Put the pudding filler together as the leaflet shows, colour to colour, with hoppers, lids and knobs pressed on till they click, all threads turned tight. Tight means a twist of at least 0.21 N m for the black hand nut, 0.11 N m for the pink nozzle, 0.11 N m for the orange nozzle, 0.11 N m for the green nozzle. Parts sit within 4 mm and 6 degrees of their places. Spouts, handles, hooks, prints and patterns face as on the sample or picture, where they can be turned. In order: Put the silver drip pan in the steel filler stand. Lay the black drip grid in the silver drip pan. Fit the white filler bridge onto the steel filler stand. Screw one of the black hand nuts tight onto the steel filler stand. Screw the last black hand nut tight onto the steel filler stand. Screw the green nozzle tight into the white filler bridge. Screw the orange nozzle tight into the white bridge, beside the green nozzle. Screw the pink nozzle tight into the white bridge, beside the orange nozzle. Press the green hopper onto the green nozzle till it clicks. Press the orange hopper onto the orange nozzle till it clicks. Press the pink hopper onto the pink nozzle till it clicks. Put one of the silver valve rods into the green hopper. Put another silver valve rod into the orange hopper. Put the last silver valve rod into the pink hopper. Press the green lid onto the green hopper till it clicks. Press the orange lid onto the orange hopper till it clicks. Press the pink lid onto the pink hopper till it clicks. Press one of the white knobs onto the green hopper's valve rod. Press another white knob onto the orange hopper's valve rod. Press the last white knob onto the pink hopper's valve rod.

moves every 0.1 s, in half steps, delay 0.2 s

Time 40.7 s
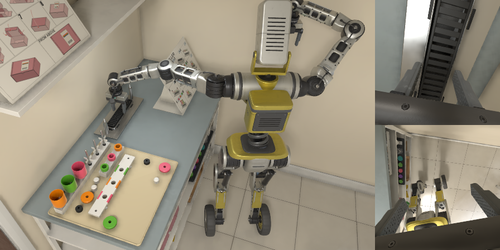C545 R630715616500600500600500504110e688674576 L407805581500600500404500529055e477732580

L506422428
L510432416e498454498
L510442406500502500500e492458490
L510450402e486466482
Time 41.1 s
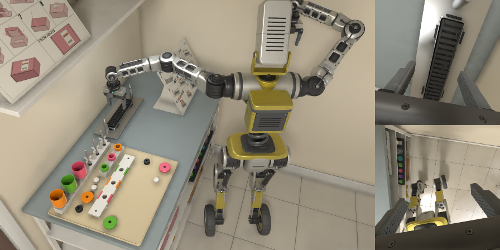C545 R630715616500600500600500504110e688674576 L409786567500600500404500529074e479720583

L510460398
L510466396
L510474394
L510480392
